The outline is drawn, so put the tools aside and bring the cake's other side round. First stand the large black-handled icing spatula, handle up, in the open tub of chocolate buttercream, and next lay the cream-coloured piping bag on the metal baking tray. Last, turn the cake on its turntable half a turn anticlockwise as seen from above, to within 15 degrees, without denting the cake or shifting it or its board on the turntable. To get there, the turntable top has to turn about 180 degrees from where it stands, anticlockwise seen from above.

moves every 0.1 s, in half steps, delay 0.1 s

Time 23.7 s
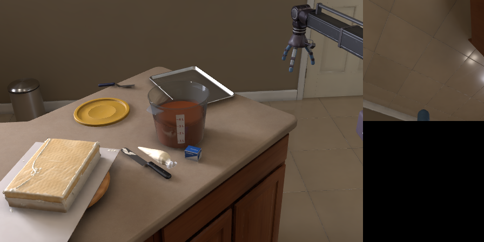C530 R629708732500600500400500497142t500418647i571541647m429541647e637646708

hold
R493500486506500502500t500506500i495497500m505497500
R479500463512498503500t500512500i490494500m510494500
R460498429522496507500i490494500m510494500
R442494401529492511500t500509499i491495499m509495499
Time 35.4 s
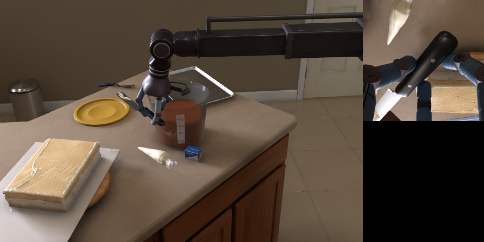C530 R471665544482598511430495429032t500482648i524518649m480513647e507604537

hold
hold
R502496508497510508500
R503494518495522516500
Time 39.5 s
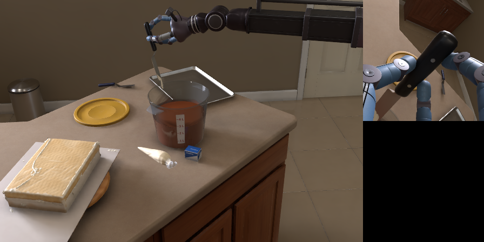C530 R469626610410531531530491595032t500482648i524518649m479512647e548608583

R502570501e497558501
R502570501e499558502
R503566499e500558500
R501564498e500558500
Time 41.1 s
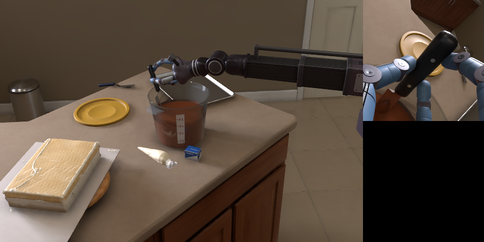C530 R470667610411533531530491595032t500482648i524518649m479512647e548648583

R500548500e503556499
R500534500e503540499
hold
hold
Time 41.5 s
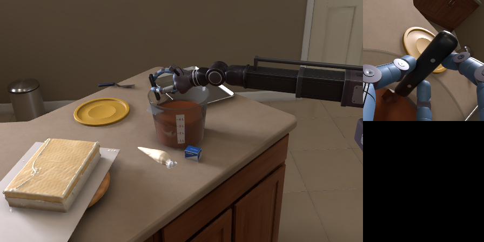C530 R469675610410531531530491595032t500482648i524518649m479512647e549656583

hold
hold
Rt500514494i498495499m502498500
Rt500505498i500498500m501499500
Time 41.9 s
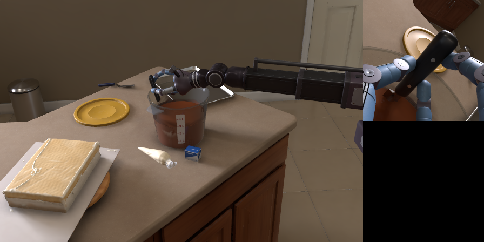C530 R469675610410531531530491595032t500482648i524518649m479513647e549656583

Rt500499500i501500500m500499500
Rt500498500m499499499
Rt500498500i502500500m498499500
Rt500498500i503501500m497500500
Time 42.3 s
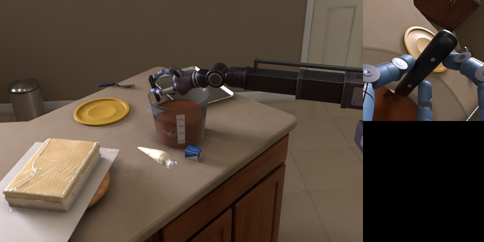C530 R469675610410531531530491595036t500479649i525519649m479514647e548656583

Rt500495499i505502499m495502500
Rt500487498i507502498m489504499
Ri506500498m491504499
Rt500492499i502499499m495502500
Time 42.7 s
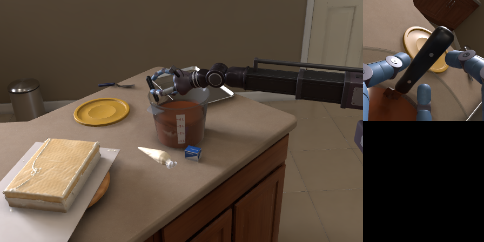C530 R469675610410531531530491595052t500469647i531520648m471517647e549656583

Ri499497499m500500499
Rt500501500i497497499m502499500
Rt500501500
hold
R512494493501500503500t500494500i504503500m495503500
R532486483506498506500t500488500i510506500m490506500
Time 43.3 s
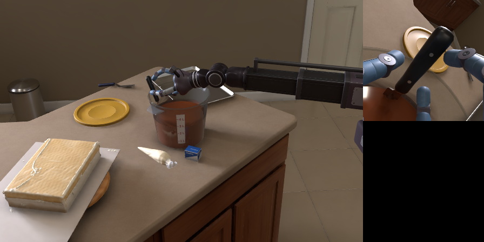C530 R469675610410531531530491595051t500467647i529517646m471517647e549656583

R547470459518494509500t500488500i510506500m490506500
R550456430538486510500
R537450401557478508500
R520456380568474501500
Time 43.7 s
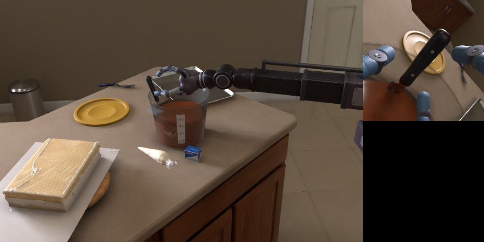C530 R476670602407523530526481595074t500455647i539523647m461522647e558656574

R506472371573472494500
R495488366575470486500
R492504371574470481500
R491520380571472474500
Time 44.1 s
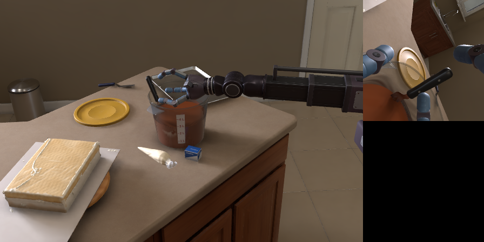C530 R478665581404515522510442581075t500454647i539523646m461523647e561656560

R492534393570472469500
R494546406569474463500
R496556421568474460500
R498562440566474457500
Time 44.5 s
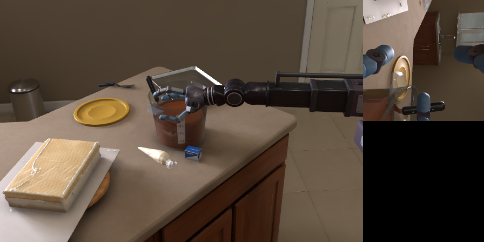C530 R477671563404525515486415551075t500454647i539523646m461523647e560656549

R499568454562474454500
R499572468560474451500
R499576480557472448500
R496578491555472447500
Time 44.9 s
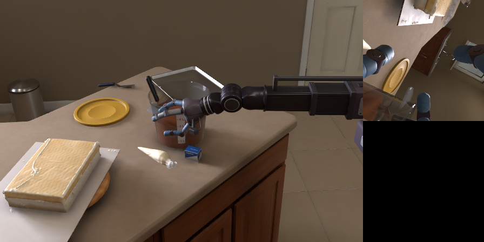C530 R476683555411544514458410514075t500454647i539523646m461523647e555656544

R494576501553470444500
R492576509549470441500
R489572514546470439500
R488570519544468438500
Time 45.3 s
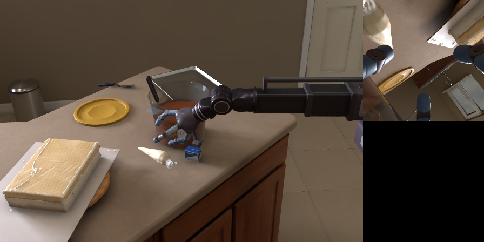C530 R476696555426565517433429480075t500454647i539523646m461523647e545656543

R485566519540466438500
R484560521536464435500
R480552520532462435500
R479544518529462433500
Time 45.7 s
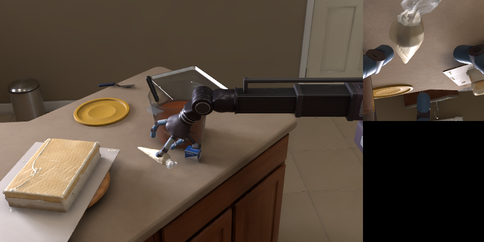C530 R474707559449583522420464452075t500454647i539523646m461523647e528656544

R478534512523464439500
R482524505517470447500
R487514501509478463500
R494506501
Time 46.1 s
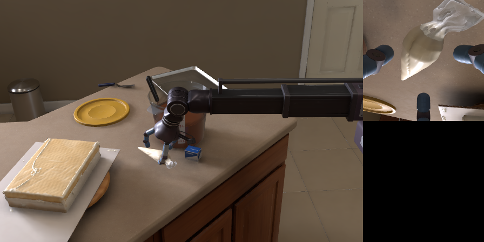C530 R471713561474593526425498433075t500454647i539523646m461523647e511656543

hold
hold
hold
hold
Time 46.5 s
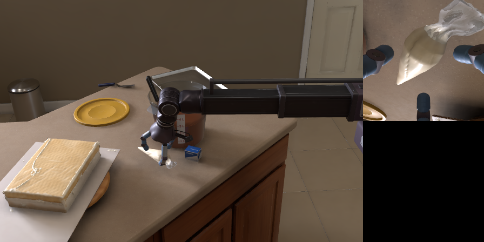C530 R471714561479594527428503431075t500454647i539523646m461523647e509656543

R500504500
R500514500e498514499
R500524500e498526499
R500528500e498528499
R500520500e498520499
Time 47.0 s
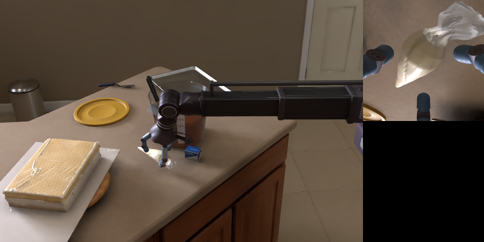C530 R471717561479594527428503431075t500454647i539523646m461523647e509659543

hold
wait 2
Rt500503500i498498500m502499500
Rt500505500i496497500m504497500
Rt500505500
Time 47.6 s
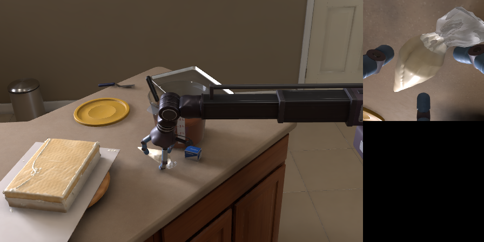C530 R471718561479594527428503431072t500456647i538522647m462522647e509660543

Rt500506500i496498500m504497500
Rt500506500i496498500m505498500
Rt500506500i496498500m505498500
Rt500506500i496498500m505498500
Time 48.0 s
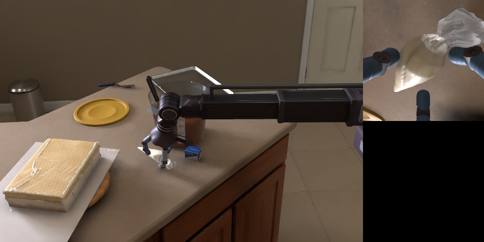C530 R471718561479594527428503431060t500463647i534519647m467519647e509660543

Rt500506500i496498500m504497500
Rt500506500i496497500m504497500
Rt500506499i496497500m504497500
Rt500507499i495497500m505498500
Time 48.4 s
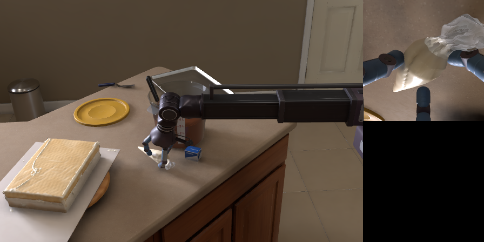C530 R471718561479594527428503431051t500468647i531518647m472516647e509660543

Rt500507499i495497500m505498500
Rm505498500
Rt500506500i494496499m505497500
Rt500506500m505497500
Rt500506499i494496499m505496499
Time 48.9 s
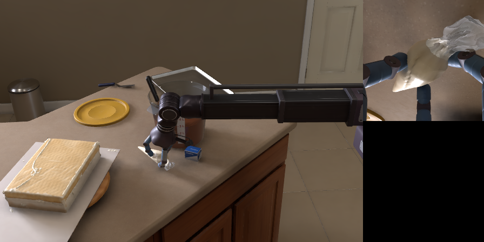C530 R471718561479594527428503431042t500475648i529517647m476514648e509660543

Rt500501499i498498499m506496499
Rm507496499
hold
Rm507496499
Rt500503499m504498498
Rt500506498i493496498m508495496
Rt500510497i488493496m512493494
Rt500511496i487492495m514492493
hold
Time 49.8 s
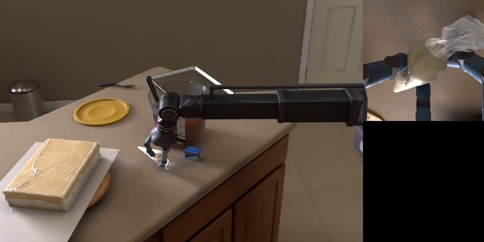C530 R471718561479594527428503431036t500475647i527516646m481511646e509660543

Ri489494496m511494495
Rt500508497
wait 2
R500496500
R500482500e498484499
R500464500e498466499
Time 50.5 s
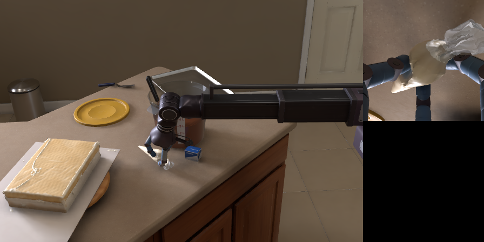C530 R471718561479594527428503431030t500477646i524514645m484509645e509660543

R500444500e499450497
R502432501e502444497
R502428501e503442495
R502432501e502442497
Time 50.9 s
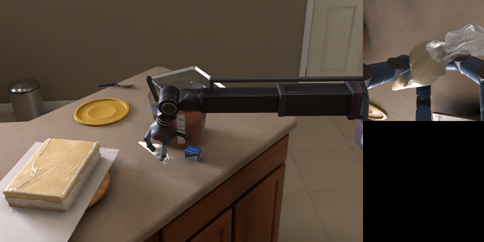C530 R471710561478594527428503431030t500477646i524514645m484509645e510651543

R500442500e496442502
R500462500
hold
R500496500
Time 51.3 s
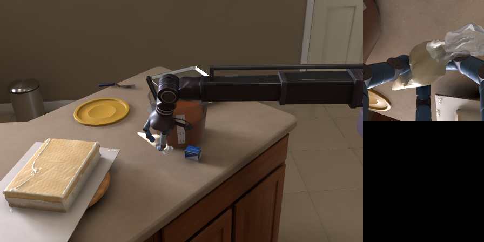C530 R471701561479594527428503431030t500477646i524514645m484509645e509643543

hold
hold
hold
R521498485501498503500
R544496469500496507500
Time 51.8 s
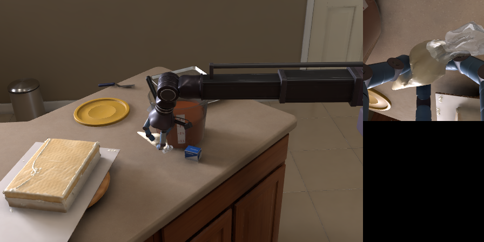C530 R471701561479594527428503431030t500477646i524514645m484509645e510643543

R578494448499496513500
R603490440499496516500
R620492442496498517500
R629492450498498515500
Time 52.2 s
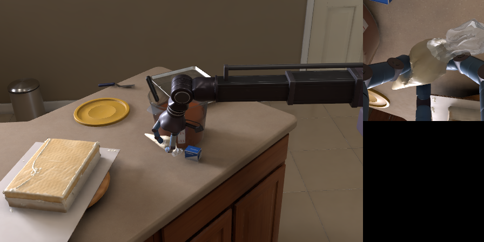C530 R483700553472592526429498429030t500477646i524514645m484509645e529643536

R635494463496502514500
R638494474495502511500
R640496490495506508500
R639496506496508507500
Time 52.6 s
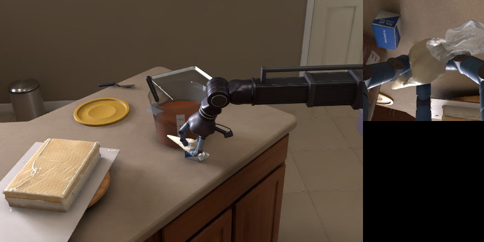C530 R506699547465591524429491430030t500477646i524514645m484509645e556643532

R636498525497510505500
R630498542498512503500
R614498566498514503500
R598498589499514502500
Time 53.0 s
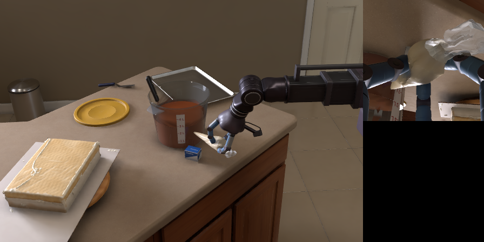C530 R528698551463590524426487434030t500477646i524514645m484509645e578643537

R574498611502514501500
R551498625503514499500
R529498633504514498500
R515498636506514499500
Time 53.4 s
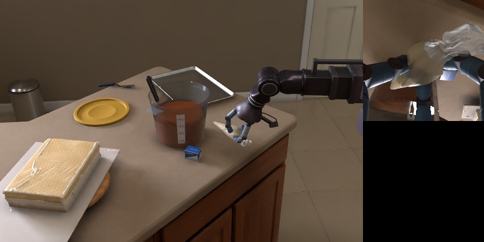C530 R540698569465590527421486441030t500477646i524514645m484509645e587643551

R504498638506512499500
R497498638506510499500
R490498638507510497500
R484498640505510496500
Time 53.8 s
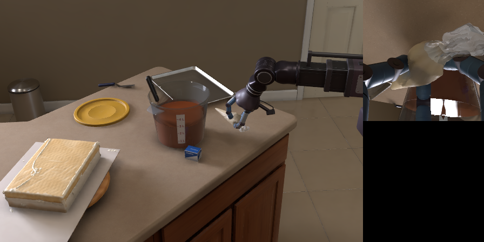C530 R541698593467589531417489446030t500477646i524514645m484509645e584643568

R478498638505508496500
R474498638505508496500
R469498634
R463498633505506496500
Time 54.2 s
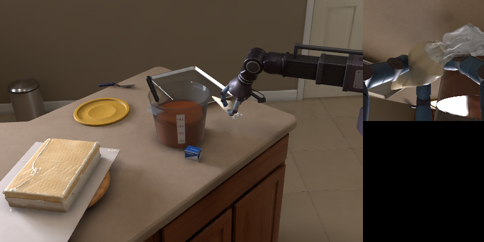C530 R537698616471589535414492449030t500477646i524514645m484509645e577643586

R455500630
R447500628503504495500
R437500624
R428502620500504496500
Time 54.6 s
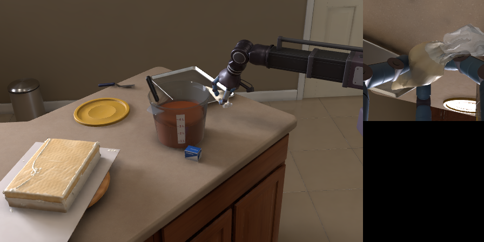C530 R529698637474589537413495451030t500477646i524514645m484509645e566643605

R420502615500502496500
R416502613499502494500
R412504608499502494500
R411504607497502493500
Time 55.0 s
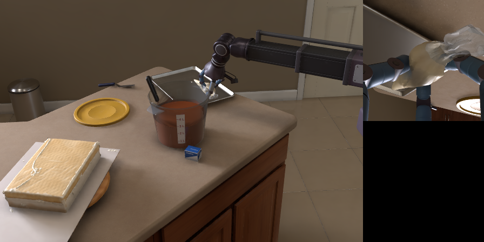C530 R516699657477590537412497452030t500477646i524514645m484509645e549643623

R409506606498502492500
R411506607496502491500
R416506610496502491500
R422506611495502490500
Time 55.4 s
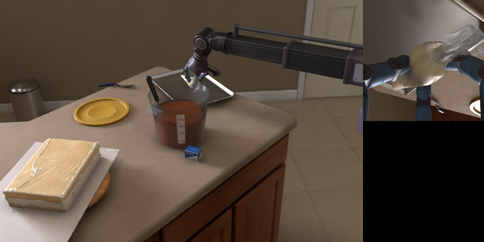C530 R501700674482592535411500454030t500477646i524514645m484509645e531643641

R438506600494502491500
R454506580495502492500
R476504549
hold
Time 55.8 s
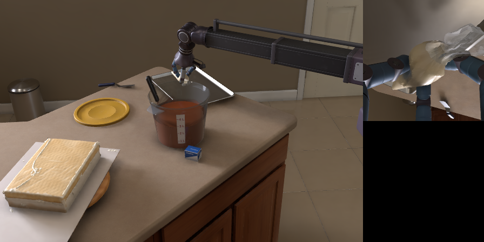C530 R490701690487594532411503455030t500477646i524514645m484509645e518643657

hold
R502498501500500500500
hold
hold
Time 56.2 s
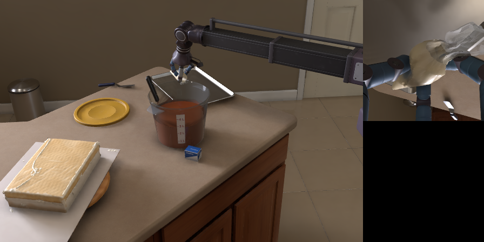C530 R490701692488594532411504455030t500477646i524514645m484509645e518643658

R501504498
R501516498e498518499
R501536498e499534502
R500554500e498550503
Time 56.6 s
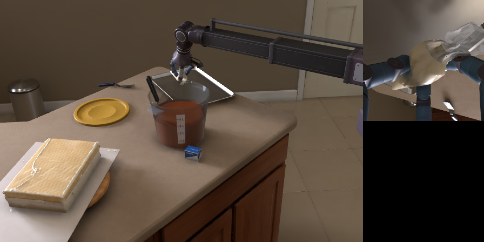C530 R490703692488594532411504455030t500477646i524514645m484509645e518645658

R500566500e497558505
R500566500e497558505
R500560500e499558502
R500546500e499548497
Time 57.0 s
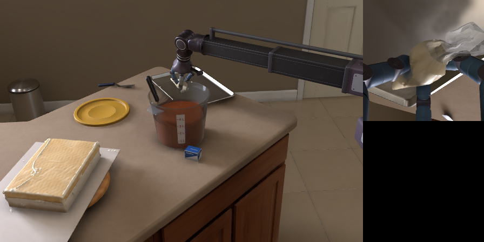C530 R490713692488594532411504455030t500477646i524514645m484509645e518655658

hold
hold
hold
R500500500
Rt500504498i494497498m505497497
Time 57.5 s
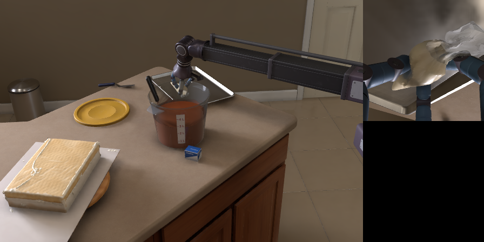C530 R490717692488594532411504455030t500477646i524514645m484509645e518659658

Rt500492500i503502500m493504500
Rt500482501i511506501m482511501
Rt500481500i513507501m479512501
Rt500486500i512506501
Rt500494500i506503500m491505500
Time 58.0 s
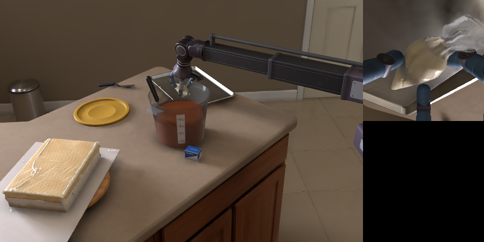C530 R490717692488594532411504455061t500460646i534519646m468519646e518659658

Ri502501500
Rm499500500
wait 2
R503490499508502510500
R507478497518502524500
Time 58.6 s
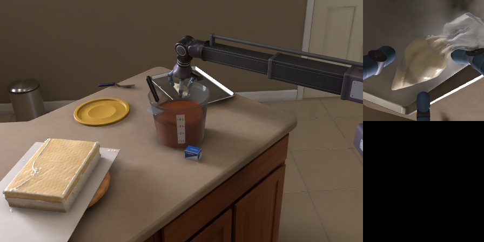C530 R490717692487594532411504455071t500457646i537521646m462521646e518659657

R515458488531502541500
R523440472536504551500
R536442440527510551500
R548456410511518545500
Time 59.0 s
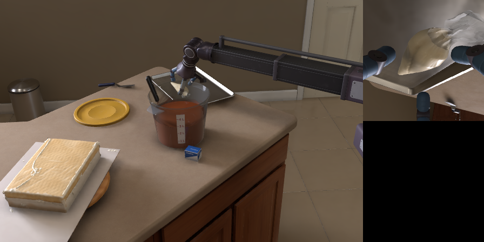C530 R491710690468582547411491456071t500457646i537521646m462521646e534659644

R563476391495524537500
R572488384487526532500
R580496385480528528500
R584500387478528526500
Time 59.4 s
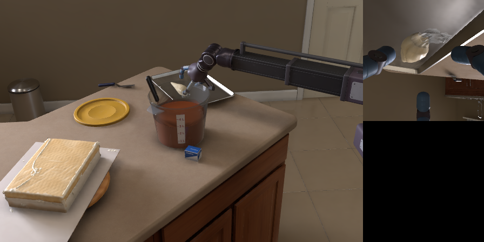C530 R502705672458575551410471468071t500457646i537521646m462521646e551659625

R587502390476528523500
R586504391477528521500
R584504390475528520500
R581506388475528520500
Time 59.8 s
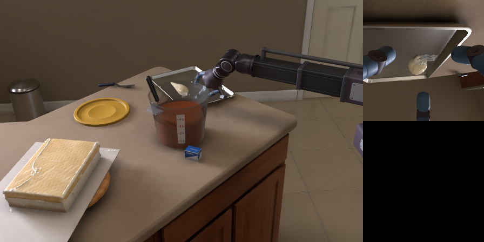C530 R516705654456576548411456488071t500457646i537521646m462521646e566659610

R577506383474528522500
R570506379474528522500
R558504376473528523500
R547504371472526522500
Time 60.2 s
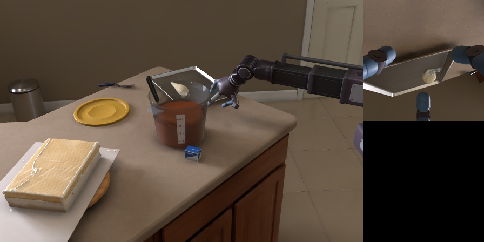C530 R529706634454577544417445510071t500457646i537521646m462521646e581659593

R530502367472524522500
R516500363472522522500
R499498364470520524500
R487498364470518524500
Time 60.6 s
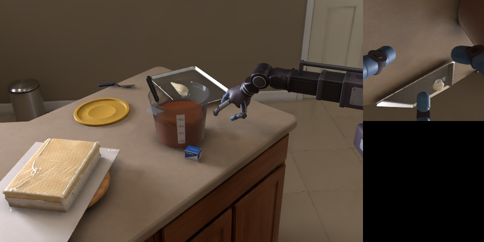C530 R534707612450577539428438530071t500457646i537521646m462521646e588659576

R474496367468518524500
R463496369469516523500
R448494374466516523500
R437492379466516523500
